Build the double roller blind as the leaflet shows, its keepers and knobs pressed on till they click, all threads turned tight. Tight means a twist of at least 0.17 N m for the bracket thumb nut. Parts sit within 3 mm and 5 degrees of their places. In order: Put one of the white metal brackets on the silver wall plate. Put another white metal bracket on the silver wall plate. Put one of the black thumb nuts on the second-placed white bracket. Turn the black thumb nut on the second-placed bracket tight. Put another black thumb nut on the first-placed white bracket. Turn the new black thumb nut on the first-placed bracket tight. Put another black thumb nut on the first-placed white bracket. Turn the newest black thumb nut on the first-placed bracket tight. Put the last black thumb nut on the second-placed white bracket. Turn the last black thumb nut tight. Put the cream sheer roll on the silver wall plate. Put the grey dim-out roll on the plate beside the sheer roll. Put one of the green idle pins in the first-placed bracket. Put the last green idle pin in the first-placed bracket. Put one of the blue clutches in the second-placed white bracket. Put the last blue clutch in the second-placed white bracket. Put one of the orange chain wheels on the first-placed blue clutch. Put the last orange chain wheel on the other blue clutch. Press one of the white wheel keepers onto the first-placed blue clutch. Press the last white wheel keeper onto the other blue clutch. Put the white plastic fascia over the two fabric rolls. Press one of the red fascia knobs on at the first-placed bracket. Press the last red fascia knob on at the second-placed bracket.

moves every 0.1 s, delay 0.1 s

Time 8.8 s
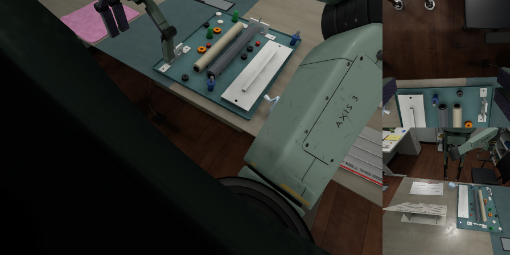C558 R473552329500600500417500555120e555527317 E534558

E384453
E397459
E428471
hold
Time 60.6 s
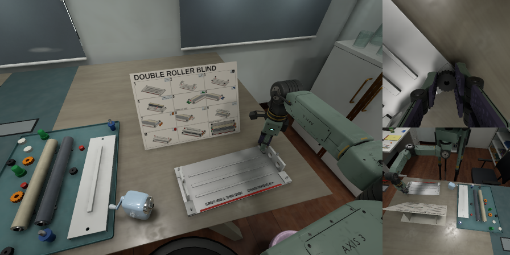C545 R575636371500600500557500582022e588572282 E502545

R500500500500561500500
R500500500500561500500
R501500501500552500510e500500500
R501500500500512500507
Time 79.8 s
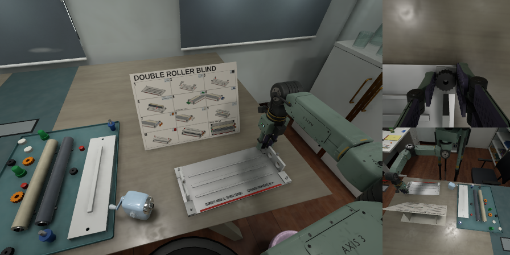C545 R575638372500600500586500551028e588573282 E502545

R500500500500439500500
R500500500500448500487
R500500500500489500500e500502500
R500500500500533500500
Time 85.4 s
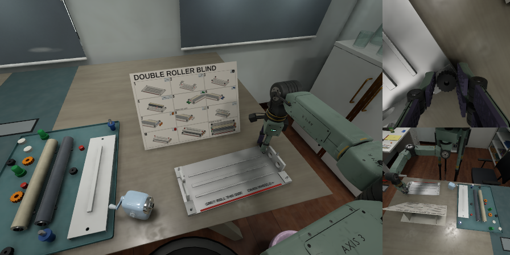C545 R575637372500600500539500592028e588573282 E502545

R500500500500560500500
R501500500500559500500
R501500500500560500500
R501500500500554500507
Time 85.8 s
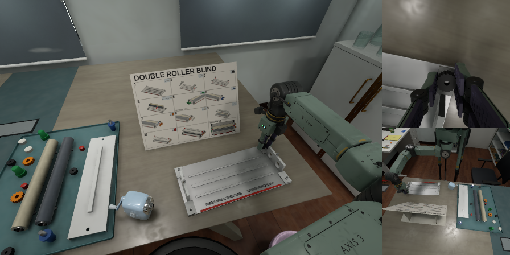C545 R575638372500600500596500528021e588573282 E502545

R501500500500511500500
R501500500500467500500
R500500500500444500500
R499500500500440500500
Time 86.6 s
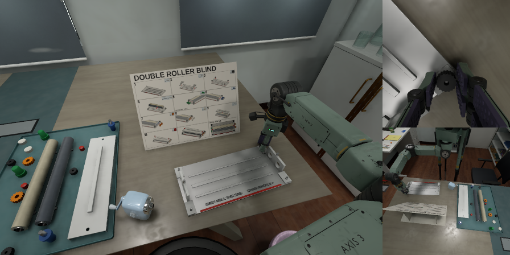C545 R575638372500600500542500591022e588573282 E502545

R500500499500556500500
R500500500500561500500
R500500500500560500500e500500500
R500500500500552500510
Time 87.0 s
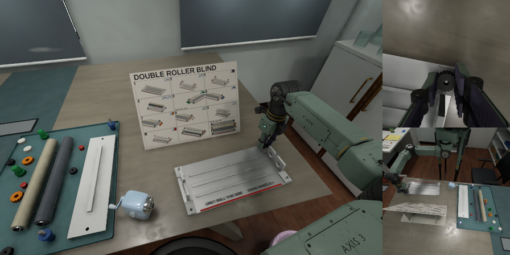C545 R575637372500600500595500530021e588572282 E502545

R500500500500512500507
R501500500500470500500
R500500500500460500500
R500500500500472500500
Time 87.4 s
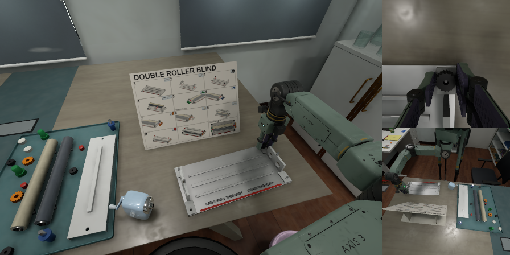C545 R575637372500600500590500543028e588572282 E502545

R499500500500479500500
R500500500500480500500
R500500500500480500500
R500500500500477500500
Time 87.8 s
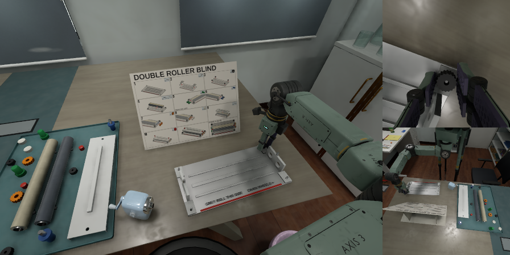C545 R575637372500600500573500568029e588572282 E502545

R500500500500464500500
R500500500500457500487
R500500500500491500500e500504501
R500500500500534500500
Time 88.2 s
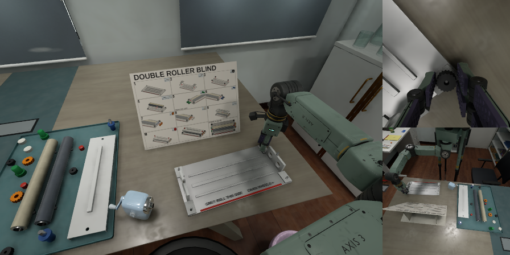C545 R575637372500600500542500591023e588573282 E502545

R500501500500556500500
R500500500500560500500
R501500500500561500500
R501500500500557500506
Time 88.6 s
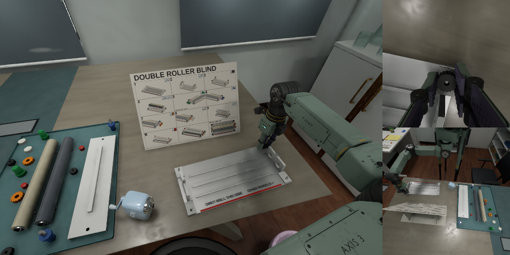C545 R575638372500600500596500529022e588573282 E502545

R500500500500500500500
hold
hold
hold
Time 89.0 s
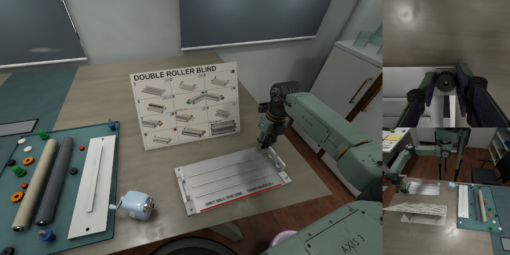C545 R575638372500600500596500529028e588573282 E502545

hold
R500500500500497500500
R500499499500481500500
R500499499500463500500
R500500500500454500500
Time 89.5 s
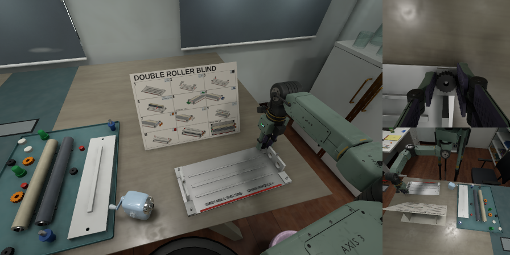C545 R575638372500600500588500547028e588573282 E502545

R500500500500455500479
R500500500500471500500
hold
hold
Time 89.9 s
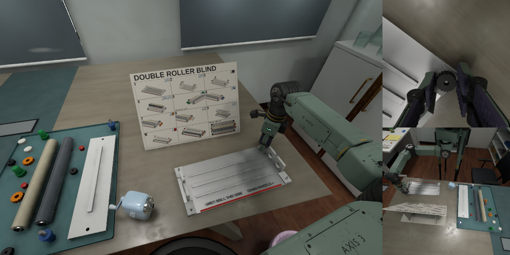C545 R575638372500600500554500584028e588573282 E502545

hold
hold
hold
hold
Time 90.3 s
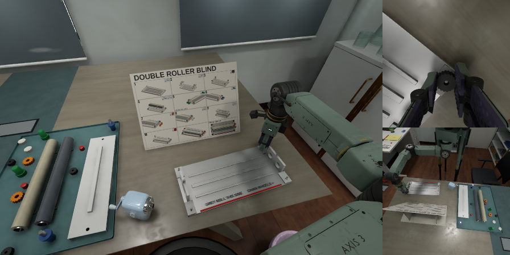C545 R575638372500600500554500584022e588573282 E502545

R500500500500502500500
R500500500500513500500
R500500500500527500500
R500500500500534500500
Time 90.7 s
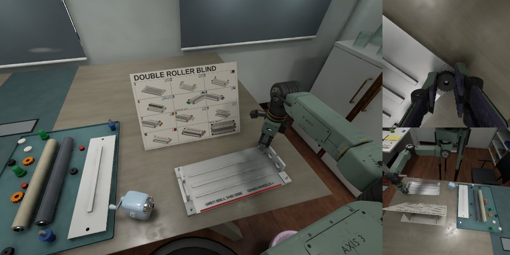C545 R575638372500600500563500578021e588573282 E502545

R500500500500535500500
R500500500500534500500e500502500
R500500500500535500500
R500500499500535500500
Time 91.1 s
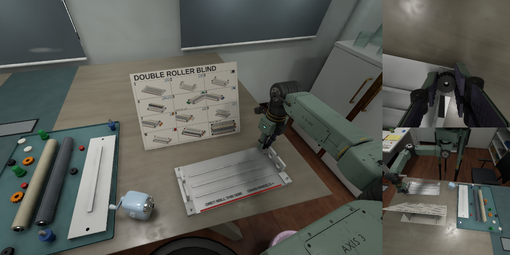C545 R575637372500600500592500539023e588572282 E502545

R500500500500532500500
R500500500500520500500
R500500500500508500500
hold
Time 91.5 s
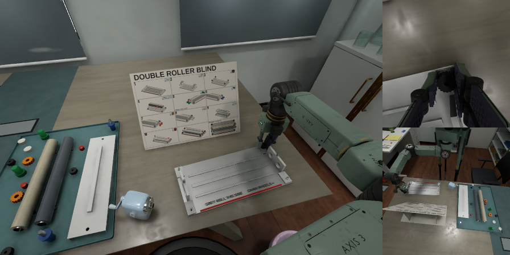C545 R575637372500600500600500503021e588572282 E502545

hold
R500499500500501500510
R500499500500501500509
hold
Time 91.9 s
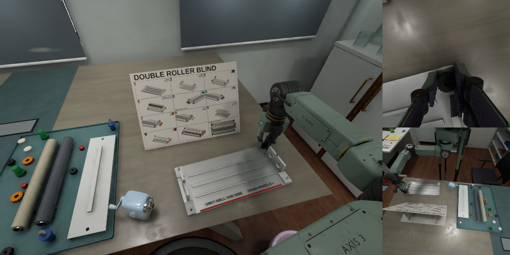C545 R575637372500600500600500502026e588572282 E502545

hold
hold
hold
R500488500
R498476500500499500510
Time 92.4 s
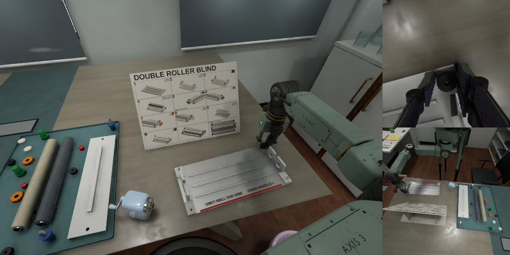C545 R575636372500600500600500502030e588571282 E502545

R491470498500497500500
R480473497500494500500
R465477495500490500500
R451479493499487500500
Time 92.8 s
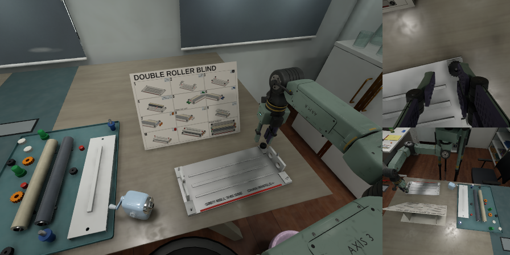C545 R567624370500600501599500510030e587565282 E502545

R444481491499485500500
R444483491500484500500e495495511
R443485491500484501500e493496515
R443487492499484501500
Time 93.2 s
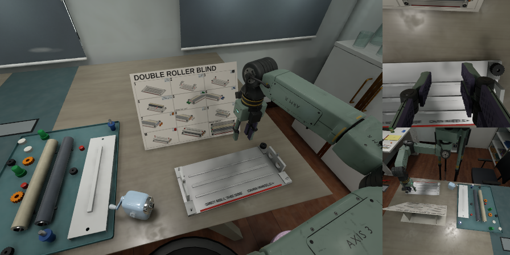C545 R543617367500600501595499533040e585562286 E502545

R442489491499484500500
R441491491500484500500
R442493491500484501500
R441494491499483501500
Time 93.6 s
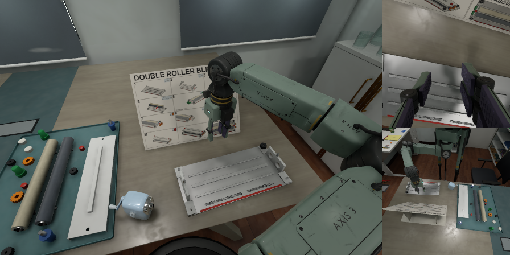C545 R519613363501600501584499554040e579559296 E502545

R441494491499484501500
R442495491500484501500
R441496491500484501500
R442498491500484500500
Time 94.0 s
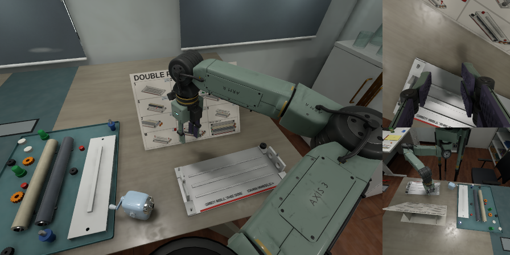C545 R494611359500600500569500573040e569556309 E502545

R443499491500484500500
R442500491500483501500e464503532
R442501491500484501500
R441502491500484501500
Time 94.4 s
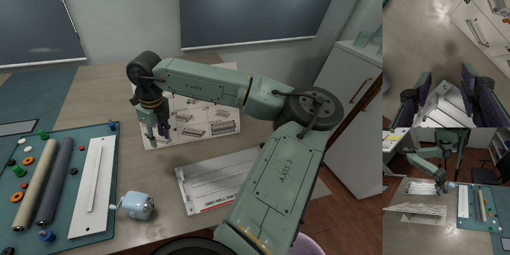C545 R469611355500600500550500587040e553556323 E502545

R442502491500484500500
R442503491500484500500
R441505490500483501500
R441507490500483501500
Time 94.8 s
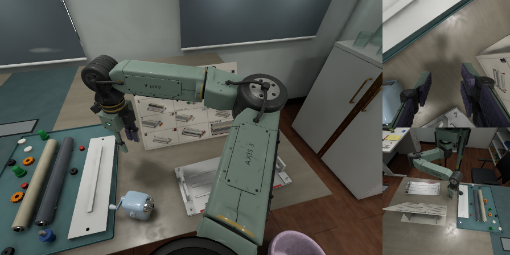C545 R444612351501600500527500596040e532556334 E502545

R443508491500484501500
R443509491501485501500
R443512491501485501500
R444514491500484501500
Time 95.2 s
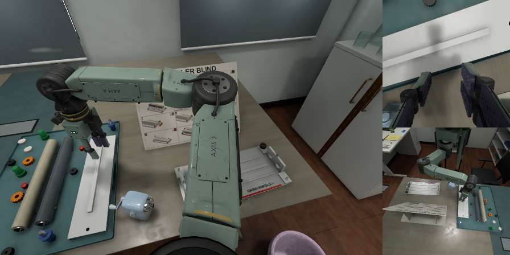C545 R420616347500600500504500600040e509558339 E502545

R446516492500485501500
R449516492501486501500
R462512494501489501500
R474508496500492501500
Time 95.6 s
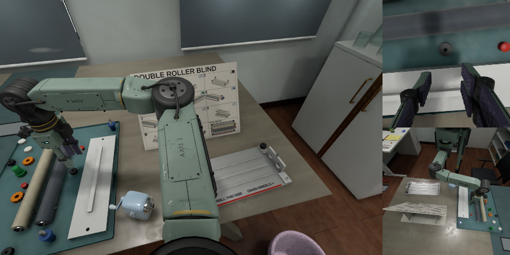C545 R399622344500600500484500599040e489562339 E502545

R488504500
R496502501
hold
hold
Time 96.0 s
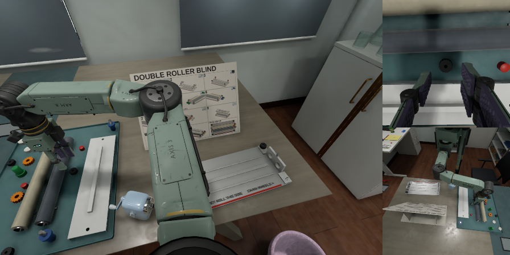C545 R396623344500600500481500598040e486563338 E502545

R500514500
R500527499
R500529499
R500522500
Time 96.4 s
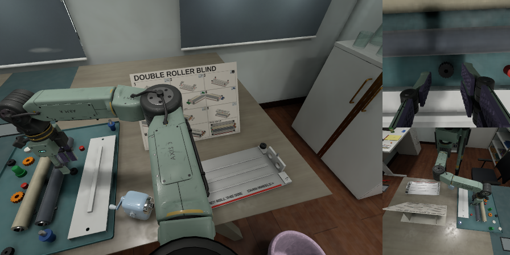C545 R396632343500600500481500598040e486567338 E502545

R501519500
R500517500e501513501
R500510501e500508500
R500503500e500502500
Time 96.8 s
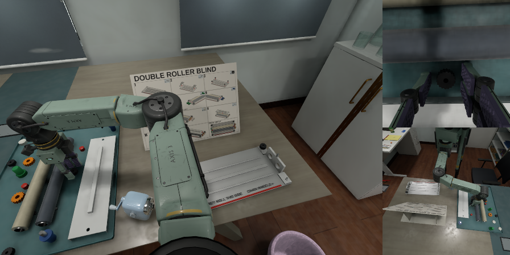C545 R396639343500600500481500598040e486571339 E502545

hold
R500498500500500500460
hold
hold
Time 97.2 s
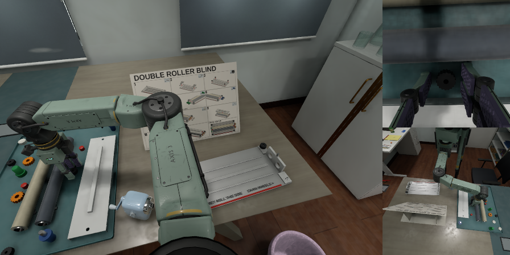C545 R396638343500600500481500598036e486571339 E502545

hold
hold
hold
hold
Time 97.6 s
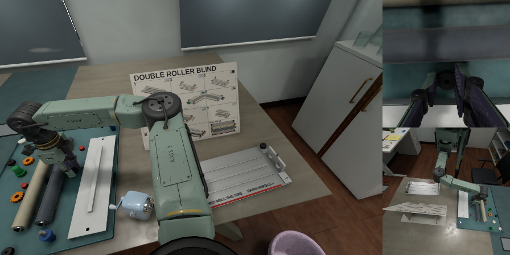C545 R396638343500600500481500598022e486571339 E502545

hold
hold
hold
R501488500
R504477500
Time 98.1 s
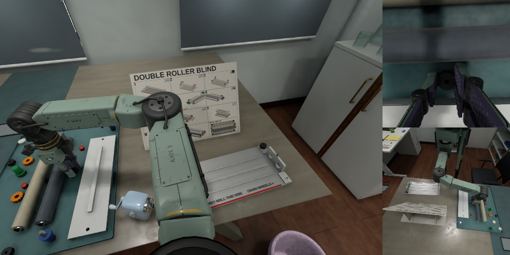C545 R396637343500600500481500598021e486570339 E502545

R516472500500502500500
R531475500500505500500
R545478502500507500500
R551481501500507500500
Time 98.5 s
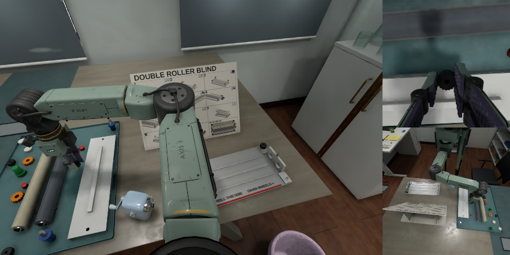C545 R408626344499600501487499599021e499564340 E502545

R554485501499507499500
R556487501499508499500
R556490501499508499500
R557492501499508499500
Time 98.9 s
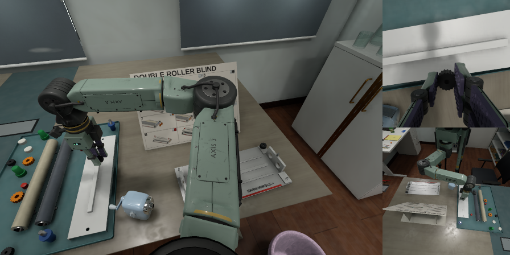C545 R431620344499600501498499600021e521560337 E502545

R558493501499508499500e555500484
R557495501499508500500
R557497501499508500500
R558498501500508499500
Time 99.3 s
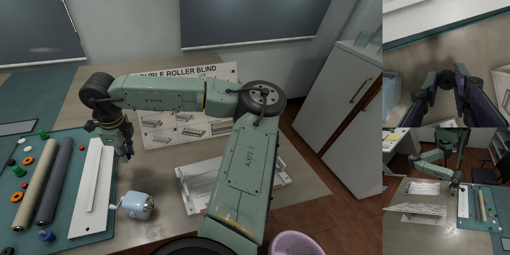C545 R455618344499600500509500600021e545560329 E502545

R557500501500508499500
R557503501499508499500
R555506501499507500500
R551508501500507500500
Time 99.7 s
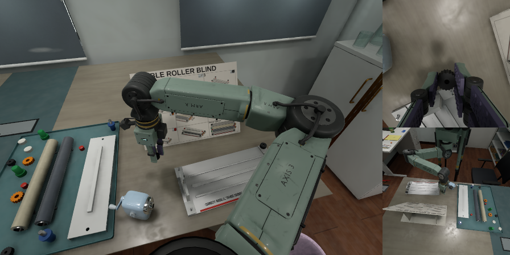C545 R479619345499600500521500598021e565561314 E502545

R538507501500505499500
R527506501500504499500
R513504500
R504501500
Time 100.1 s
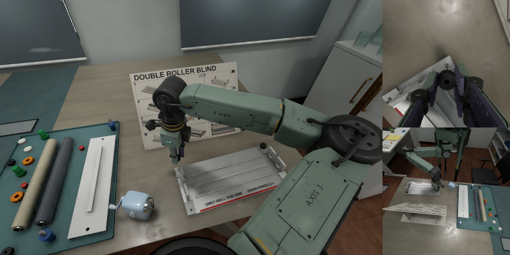C545 R491621345499600501526500596021e573563306 E502545

hold
hold
R500509500
R500518500
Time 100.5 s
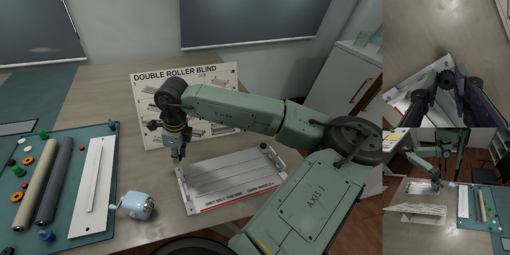C545 R491622345500600500526500596021e573563306 E502545

R500521500
R500519501500501500500
R500515500
R500512500
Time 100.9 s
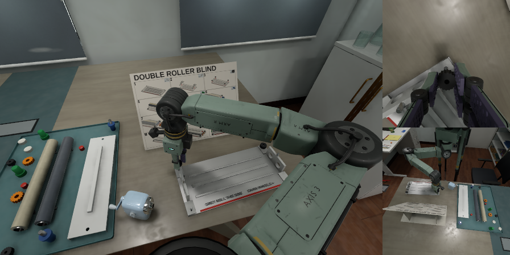C545 R491630345500600500527500596021e573567306 E502545

R500507500
hold
hold
hold
R500501500e499504501
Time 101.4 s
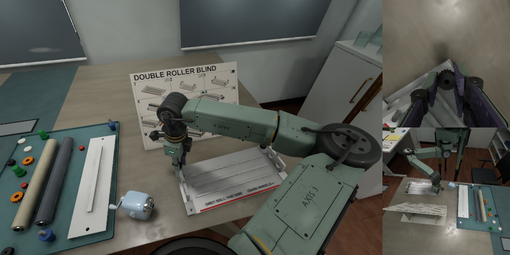C545 R491632345500600500527500596021e573568307 E502545

R500504500
R500505500
R500506500
R500506500
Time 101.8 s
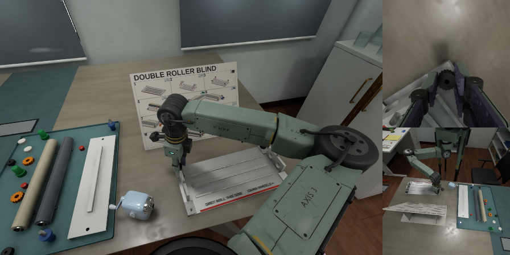C545 R491634345500600500527500596021e573570307 E502545

R500506500
R500504500
R500502500
hold
hold
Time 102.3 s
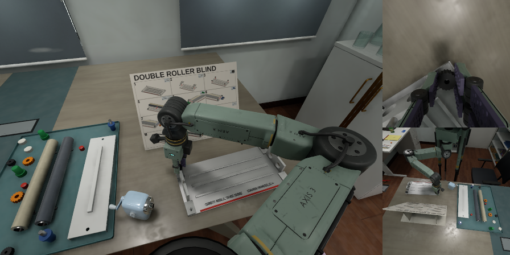C545 R491636345500600500527500596021e573570307 E502545

R501502500500524500500
R501502501500549500500
R501502501500561500500
R501502501500561500500
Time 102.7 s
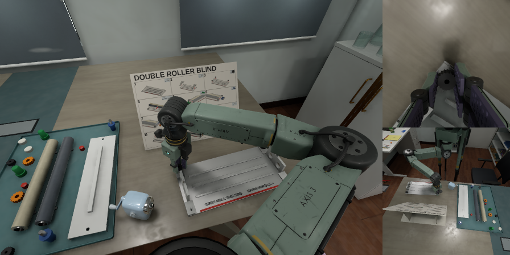C545 R491636345500600500574500568021e573569307 E502545

R501501500500562500500e500501500
R501501500500553500510
R501502500499512500507
R501501500500468500500
